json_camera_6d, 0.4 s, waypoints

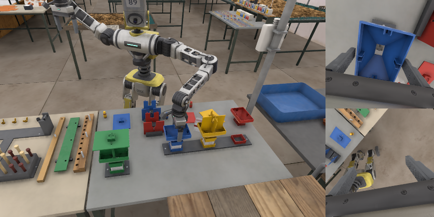R -536 -447 1094, -3 79 61, -92 -26 29, 110. L 74 121 1016, -3 79 61, -17 -61 77, 104. Base. Camera 1651, 3 -79 -61
{"right": {"position": [-0.536, -0.447, 1.094], "rotation": [-0.382, 0.558, -0.737, -0.924, -0.255, 0.286], "gripper": 0.110}, "left": {"position": [0.074, 0.121, 1.016], "rotation": [-0.985, 0.080, -0.155, -0.172, -0.608, 0.775], "gripper": 0.104}, "base": [0.000, 0.000, 0.000]}

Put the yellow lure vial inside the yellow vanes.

{"right": {"position": [-0.536, -0.446, 1.094], "rotation": [-0.382, 0.558, -0.737, -0.924, -0.255, 0.286], "gripper": 0.110}, "left": {"position": [0.074, 0.110, 1.007], "rotation": [-0.984, 0.080, -0.156, -0.173, -0.606, 0.776], "gripper": 0.104}, "base": [0.000, 0.000, 0.000]}
